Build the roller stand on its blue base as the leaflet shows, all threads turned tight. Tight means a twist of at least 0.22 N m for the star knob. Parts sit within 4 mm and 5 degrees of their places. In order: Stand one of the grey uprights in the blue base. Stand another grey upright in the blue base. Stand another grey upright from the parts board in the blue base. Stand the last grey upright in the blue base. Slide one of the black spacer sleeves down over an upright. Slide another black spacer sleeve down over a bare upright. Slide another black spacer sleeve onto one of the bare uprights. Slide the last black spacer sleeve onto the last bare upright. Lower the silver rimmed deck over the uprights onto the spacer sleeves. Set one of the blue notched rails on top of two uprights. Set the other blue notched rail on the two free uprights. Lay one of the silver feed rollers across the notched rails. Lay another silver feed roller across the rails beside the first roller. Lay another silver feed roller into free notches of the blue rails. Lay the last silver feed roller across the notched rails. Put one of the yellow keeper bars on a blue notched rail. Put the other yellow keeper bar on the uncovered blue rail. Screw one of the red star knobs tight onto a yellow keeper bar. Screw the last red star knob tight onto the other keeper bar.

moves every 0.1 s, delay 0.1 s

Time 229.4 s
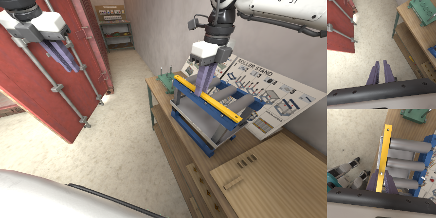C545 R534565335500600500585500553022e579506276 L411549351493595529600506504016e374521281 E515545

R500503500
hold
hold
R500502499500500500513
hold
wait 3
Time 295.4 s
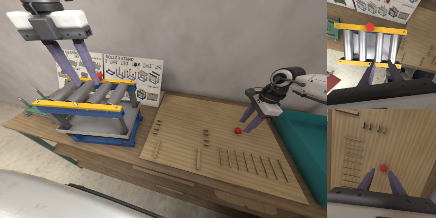C545 R599613331500600499517501598052e614534259 L437549326500600500599500513046e381511286 E515545

R500504502
hold
R500501500
hold
hold
hold
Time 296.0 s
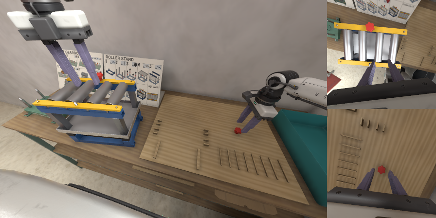C545 R599616332500600500515500599052e613535260 L437549326500600500599500513046e381511286 E515545

R500505500
R500511501500501499500
R500518501e497504504
R500521501
R500517500
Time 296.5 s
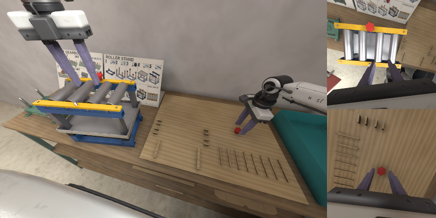C545 R599622332501600500516500599052e612537261 L437549326500600500599500513046e381511286 E515545

R500511499
R500506500
R500503500500500500460
R500501500500500500460
R500501500500500500460
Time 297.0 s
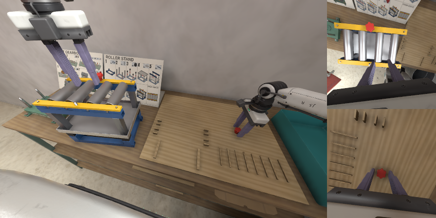C545 R599627332501600500516500599052e612539261 L437549326500600500599500513046e381511286 E515545

hold
R500500500500500500461
hold
R500498500
R500492500
R500485500
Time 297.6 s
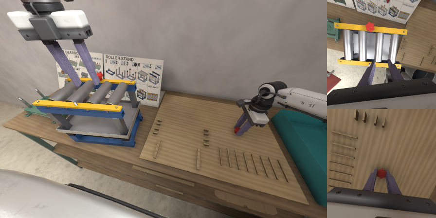C545 R599627332501600500516500599032e612539261 L437549326500600500599500513046e381511286 E515545

R497479500500497500500
R492474500500493500500
R481467501500488500500
R470462501499483501500
R462459501499479500500
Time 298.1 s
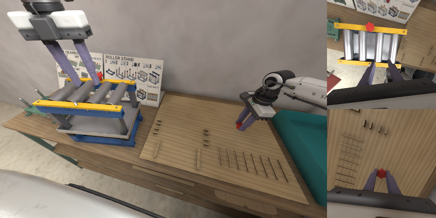C545 R595614333501600501506499600032e612534260 L437549326500600500599500513046e381511286 E515545

R459458501499478500500
R459458501500478500500
R459459501500478501500
R459459501499478500500
R459458501499477500500e477478513
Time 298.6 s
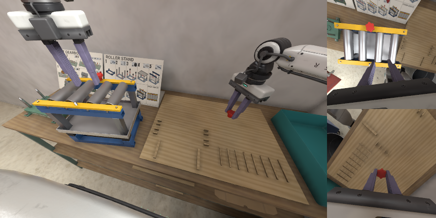C545 R573591333500600500465500594032e606523265 L437549326500600500599500513046e381511286 E515545

R459458502500477500500e476477511
R459458501500478501500
R459458501500478501500
R460458502500478500500
R462460501500479500500
